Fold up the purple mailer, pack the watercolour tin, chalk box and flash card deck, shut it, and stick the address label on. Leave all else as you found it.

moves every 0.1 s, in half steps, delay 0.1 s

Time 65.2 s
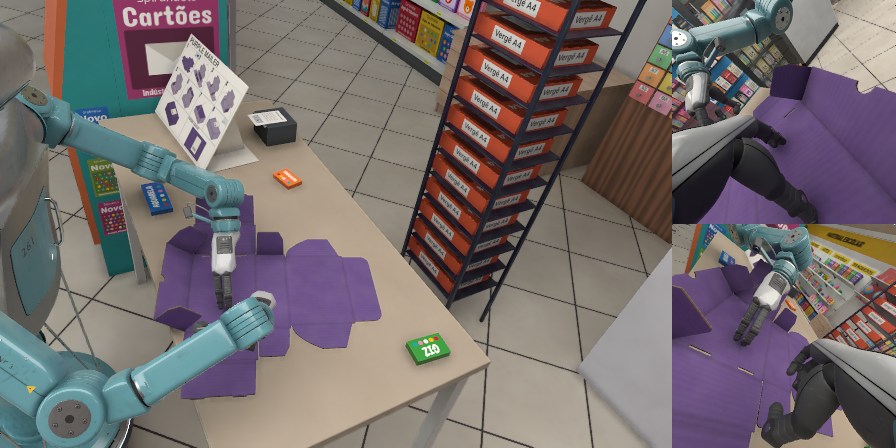C540 R488716408501599512520488597029t516516607i516577608m506544574e424691348 L461726445501600498480502598095t515508624i521402626m503394624e406692517

R548574497494502499500
R525558501
R508536500
R502520500
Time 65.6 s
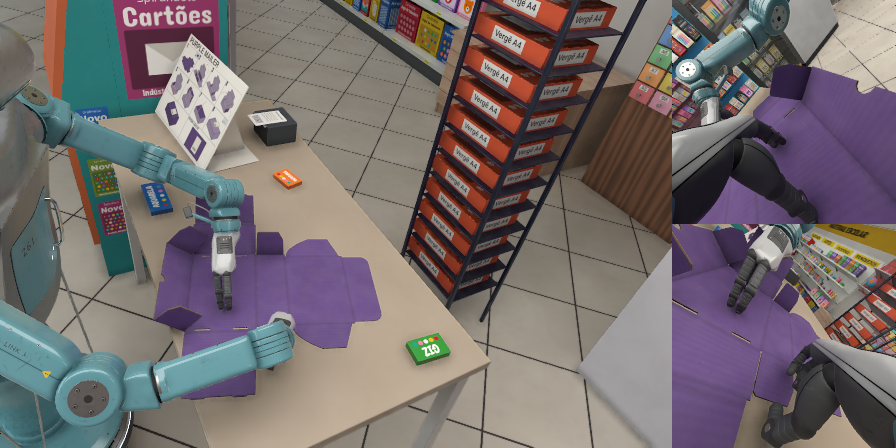C540 R496728407501600509521491597029t516516607i516577608m506544574e427689356 L461726445501600498480502598095t515508624i521402626m504394624e406692517

hold
R502506502
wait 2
R501504506
R500504510
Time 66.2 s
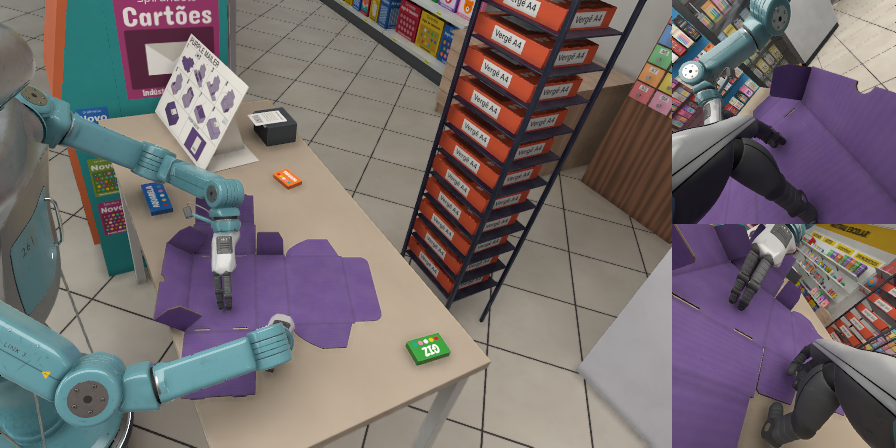C540 R496730407502600509521491597029t516516607i516577608m506544574e427690356 L461726445501600498479502598095t515508624i521402626m503394624e406692517

R500504512
R502504510
R501504508
R501504508
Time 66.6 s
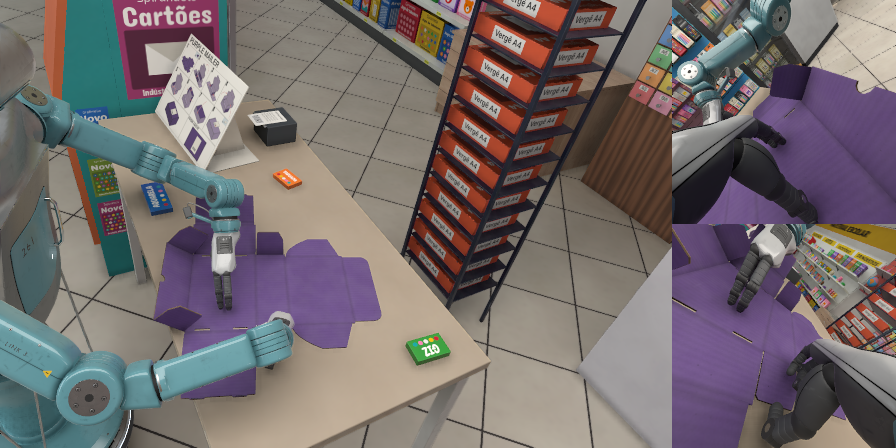C540 R496730409502600509521491597030t516516607i516577608m506544574e427690357 L461726445501600498480502598095t515508624i521402626m503395624e406692517

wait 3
R501504506t501502500
R501504508
hold
Rt501502499
Rt501503499
hold
hold
R501502508t501503499
R501496508
R501490508
